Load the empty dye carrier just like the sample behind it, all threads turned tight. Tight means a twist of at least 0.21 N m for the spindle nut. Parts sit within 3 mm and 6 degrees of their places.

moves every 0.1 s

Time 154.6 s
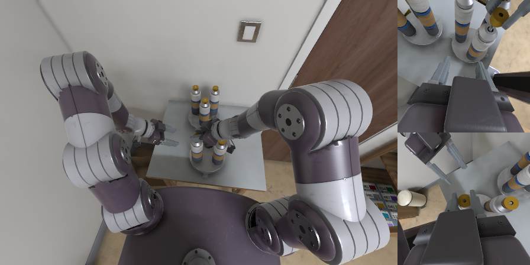C557 R496648342437571532546500589031e543549287 L476663347569571515522500402062e441556317

R501501499
R501502499
R501502499
R500502499
R500502498
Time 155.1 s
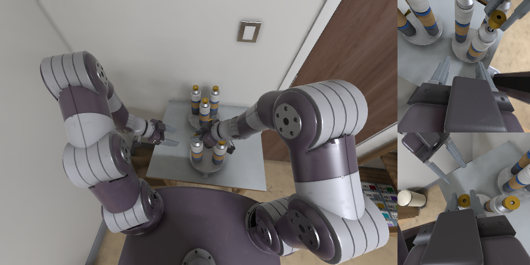C557 R496650342437571532546500589031e542550288 L476663347569571515522500402062e441556317

R501503498
R501503499
R501504499
R501503498
hold
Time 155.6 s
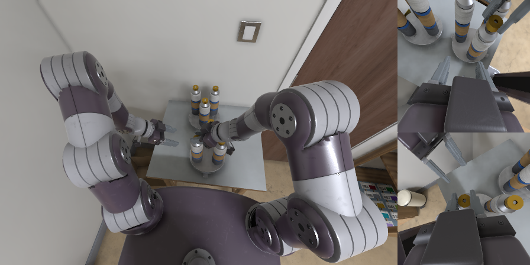C557 R496652342437571532546500589031e542552289 L476663347569571515522500402062e442556317

hold
hold
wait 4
R501499499500500500526
hold
hold
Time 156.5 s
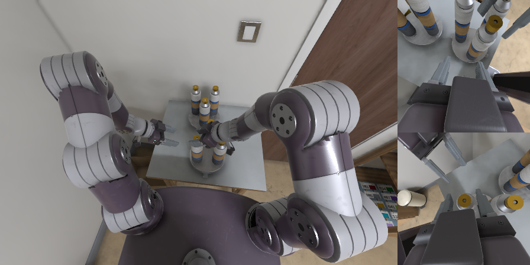C557 R496652342437571532546501589057e542552290 L476663347569571515522500402062e441556317

hold
R500499499
R501497498
R502494498
R504489497
R506485495
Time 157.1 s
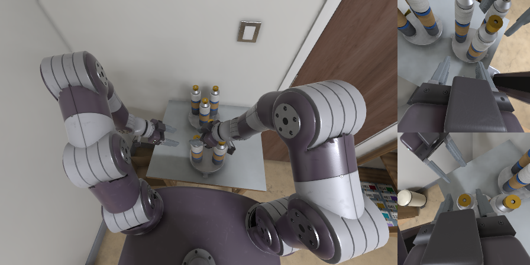C557 R497650341437571532546500589057e543550288 L476663347569571515522500402062e441557317

R508484495
R507487495
R505492497
hold
hold
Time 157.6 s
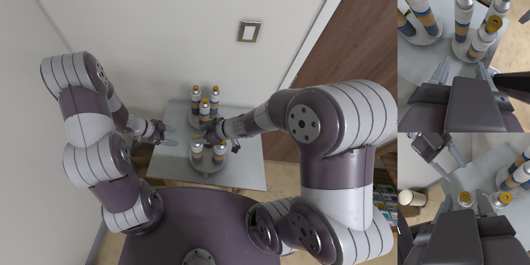C557 R500644340437571532546500589057e545547284 L476663347569571515522500402062e441557317

hold
hold
R501498501503499498500
R501496509507498495500
R502493519513498489500
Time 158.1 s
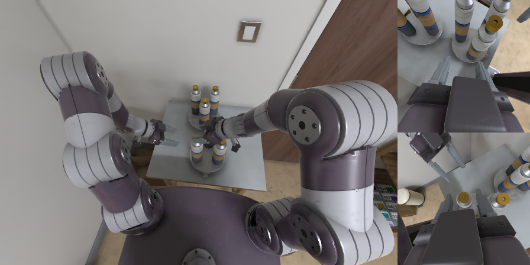C557 R500644342439571535545495589057e545546283 L476663347569571515522500402062e441556317

R504489527519497483500e495496492
R506483530522496477500e494494490
R507476530523494472500e493492487
R507471524521493468500e494492484
R510476513512496471500e495492489 Le500500499
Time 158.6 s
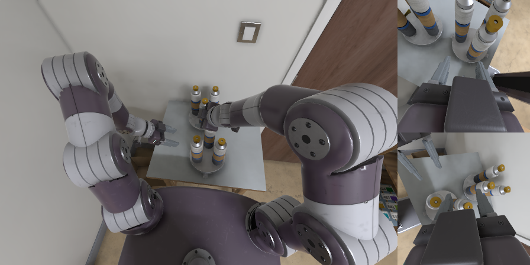C557 R503635356468576557523448582057e542544278 L476664347569571515522500402062e441557317

R515495503500503482500
R526514496490509490500e496499509
R545519492483513487500
R554516480475512483500
R545512467471508486500
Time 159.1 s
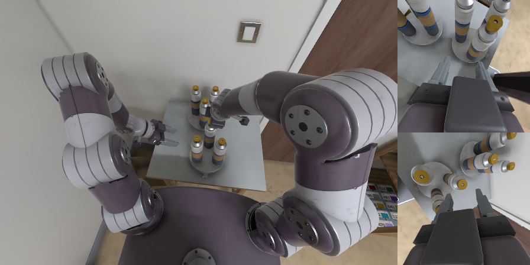C557 R519639353498591541520460590057e540541282 L476664347569571515522500402062e441557317

R527507461471504494500
R511501464475501500500
R503498472480499502500
R500498482487499503500
R500499492494499502500
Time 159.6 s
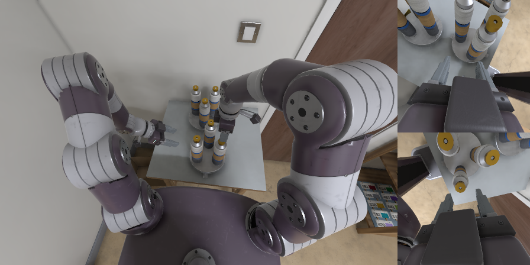C557 R525641338500600502520498598057e542541285 L476664347569571515522500402062e441557317

hold
R501499498
hold
R501499499500500500494
R501501499500486500500
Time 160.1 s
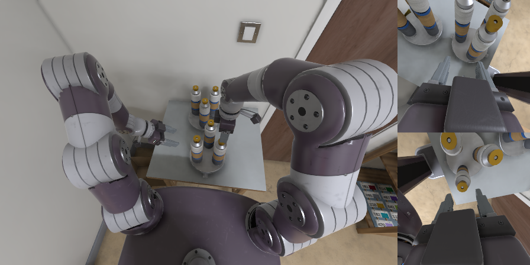C557 R525641337500600500519500598050e542541285 L476664347569571515522500402062e441557317

R500504499500466500500
R500509499500453500500
R501513499500450500500
R501515498500449500500
R501517498500450500500
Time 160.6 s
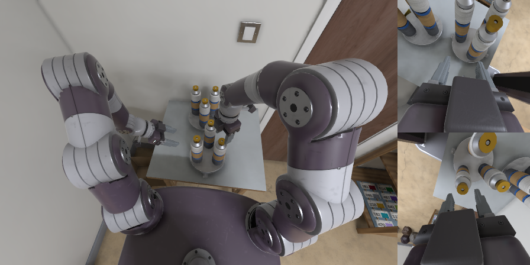C557 R525646337500600500444500583051e541543289 L476664347569571515522500402062e441557317

R500517498500450500500
R500515499500450500500
R501512499500449500500
R501509499500451500500
R501504499500466501500
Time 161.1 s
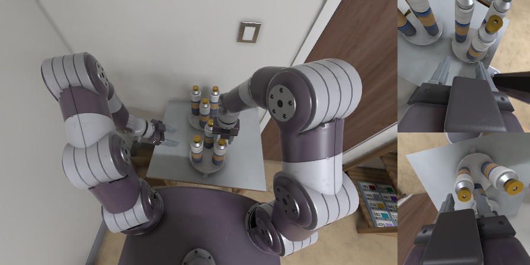C557 R525654337501600500400501505051e539546293 L476664347569571515522500402062e441557317

R501501499500485501500
hold
R500499498501500500500
hold
hold
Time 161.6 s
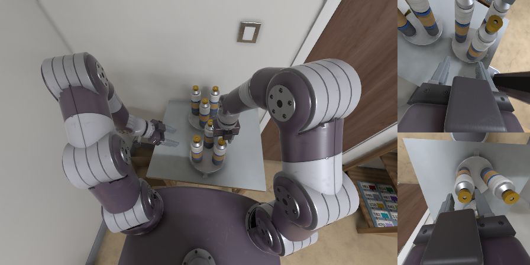C557 R525655337500600500400500492051e539546293 L476664347569571515522500402062e441557317

hold
R500499498
R499499497
R499499497
hold
hold
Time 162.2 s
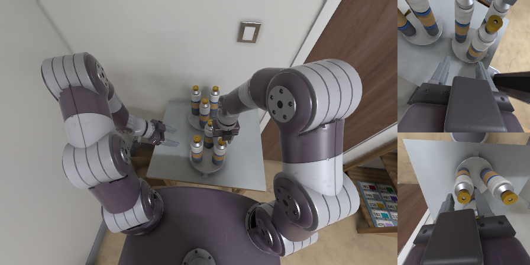C557 R525654336500600500400500492051e539546293 L476664347569571515522500402062e441557317

hold
R501499499500523500474
R501499499500546500500
R500499499500556500500
R500499499500557500500
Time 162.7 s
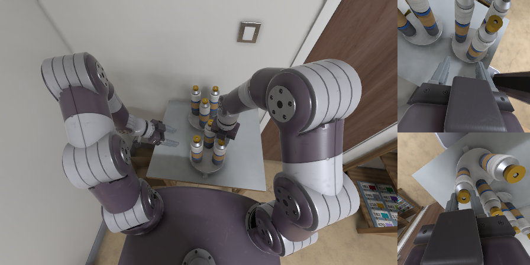C557 R525654336500600500415500553031e539546293 L476664347569571515522500402062e441557317

R500499499501556500500
R500499499501557500492
R500499499500557500500
R500499499500557500500
R500499499501556500500
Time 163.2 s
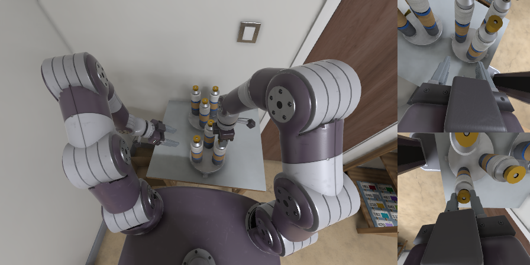C557 R525654336500600500503500600031e539546293 L476664347569571515522500402062e441557317

R500499499501557500500
R500499499501557500500
R500499499501557500500
R500499499501556500500
R500499499501556500500
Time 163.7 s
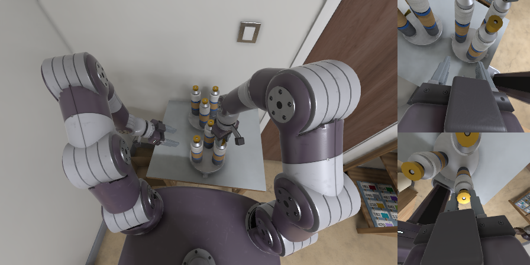C557 R525655336500600499588500548031e539546293 L476664347569571515522500402062e441557317

R500499499501557500500
R500499499501556500500
R500499499501557500500
R500499499501557500500
R500499499501557500500
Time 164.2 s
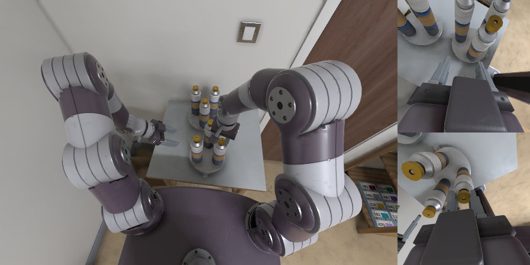C557 R525655336500600500585500448031e539546292 L476664347569571515522500402062e441557317

R500499499501556500500
R500499499500556500500
R501499499500557500500
R501499499501556500500
R501499499501556500500
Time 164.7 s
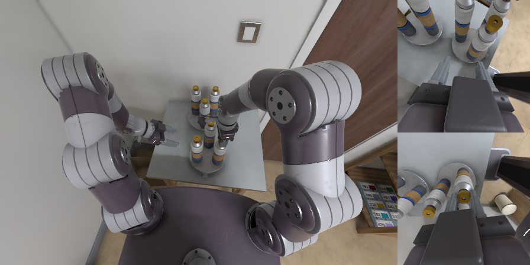C557 R525655336500600500499500400031e540546292 L476664347569571515522500402062e442557317

R501499499500557500500
R501499499501557500500
R501499499501556500500
R500500499501553500500
R500499499500534500500
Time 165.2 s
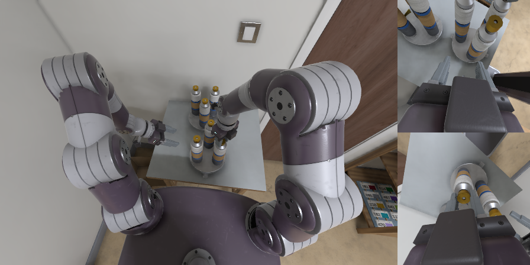C557 R525655336500600500416500446031e539546292 L476664347569571515522500402062e441557317

R500499499500513500500
hold
hold
R501499499500477500513
R501499499500454500500
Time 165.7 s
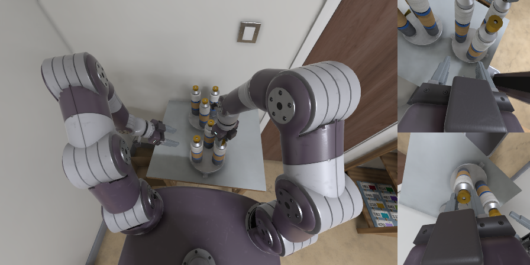C557 R525655337500600500427500432044e539546292 L476664347569571515522500402062e441557317

R500499499500444500500
R500500498500443500500
R501500498500443500500
R501500499500443500500
R501499499499444500500
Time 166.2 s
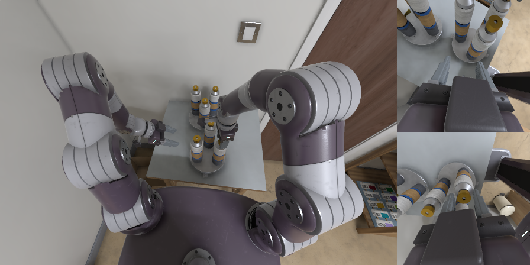C557 R525655336500600500522500403044e539546292 L476664347569571515522500402062e441557317

R501499499499444500500
R501499499500443500500
R501499499500443500500
R500499499500443500500
R500500499499443500500
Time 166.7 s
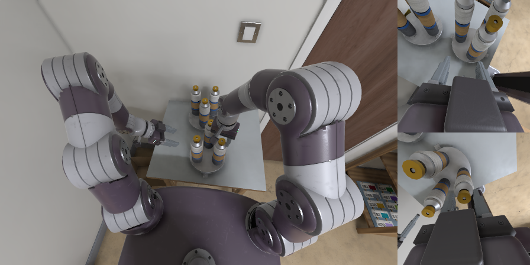C557 R525655337500600500595500470044e539546292 L476664347569571515522500402062e441557317

R501500499499443500500
R501499499500443500500
R501499499500443500500
R500499498500444500500
R500499498500443500500
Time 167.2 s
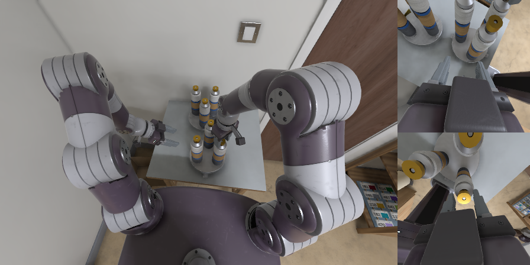C557 R525655336500600500573500568044e539546292 L476664347569571515522500402062e441557317

R501499499500444500500
R501499499500444500500
R501500499500444500500
R500500499500443500500
R500499499500443500500
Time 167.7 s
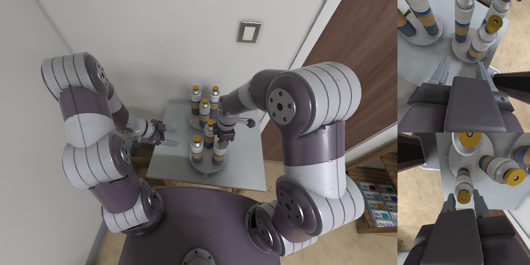C557 R525655336500600500478500597044e539546292 L476664347569571515522500402062e441557317

R501499499500443500500
R501499499500444500500
R501499499500444500500
R500499499500443500500
R500499499500443500500
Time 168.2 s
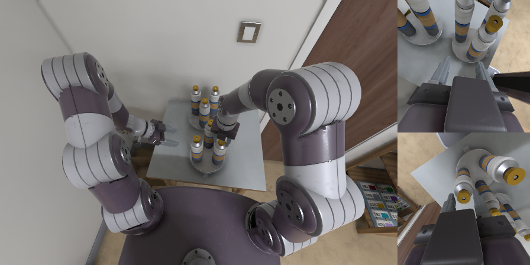C557 R525655337500600500405500530044e539546292 L476664347569571515522500402062e441557317

R501500498500446500500
R501500499500466500500
R501499499
R501499499500498500500
hold
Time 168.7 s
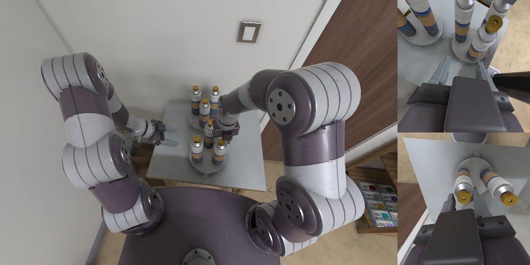C557 R525655336500600500401500489044e539546292 L476664347569571515522500402062e441557317

hold
R500499499500524500480
R500499499501547500500
R500499499501556500500
R500499499500557500500
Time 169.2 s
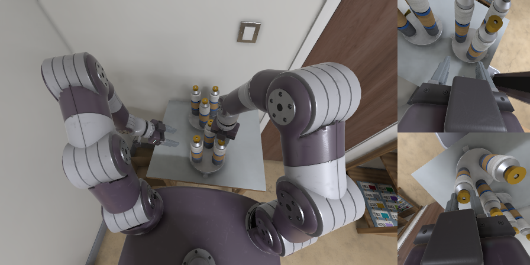C557 R525655336500600500414500551031e539546292 L476664347569571515522500402062e441557317

R500500499500557500500
R500500499501557500492
R500500499501557500500
R500500499501556500500
R500500499501557500500
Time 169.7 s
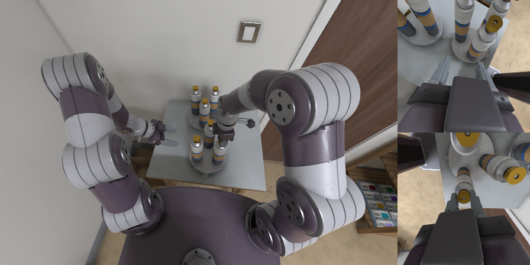C557 R525655336500600500501500600031e539547292 L476664347569571515522500402062e441557317

R500500499501557500500
R500500499501558501500
R500499499501557500500
R500499499501557500500
R500499499501556500500
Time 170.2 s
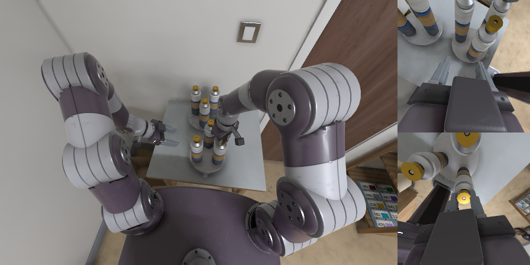C557 R525655336500600500587500549031e539547292 L476664347569571515522500402062e441557317

R500500499501556500500
R500500499501557500500
R500500499500557500500
R500500499500557500500
R500500499501557500500
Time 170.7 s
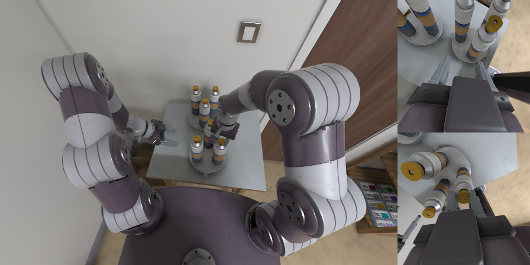C557 R525655336500600500586500448031e539547292 L476664347569571515522500402062e441557317

R500500499501556500500
R500500499500556500500
R500500499500557500500
R501500499501557500500
R501500499501557500500
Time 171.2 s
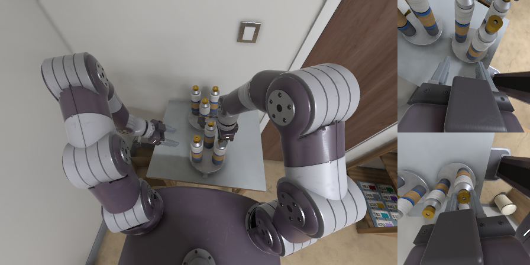C557 R525655336500600500498500400031e539547292 L476664347569571515522500402062e441557317

R501500499501557500500
R501500499501557500500
R501500499501557500500
R500500499501553499500
R500500499501534499500
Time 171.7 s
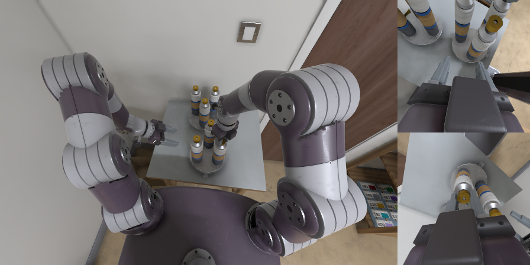C557 R525655337500600500416500446031e539547292 L476664347569571515522500402062e441557317

hold
R500499499500502500500
hold
hold
R500499499500477500514
R500499499500453500500
